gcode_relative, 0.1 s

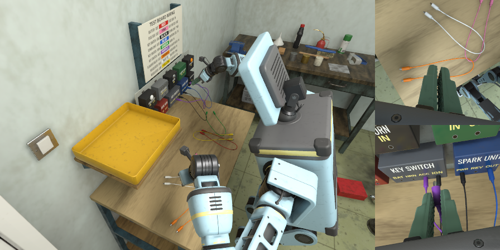R 643 -327 286, 71 9 -70, 13 -99 1, 11. L 351 299 276, 34 -28 -90, -64 -77 0, 4. Base. Camera 143 738 981, 34 -67 -66, -89 -46 1

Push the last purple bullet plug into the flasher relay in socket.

T1 G91 G1 X9.9 Y-3.2 Z-1.6 A-0.2 B-0.1 C-1.2 S0.0
T2 G91 G1 X0.0 Y0.0 Z0.0 A0.0 B0.0 C0.0 S6.8
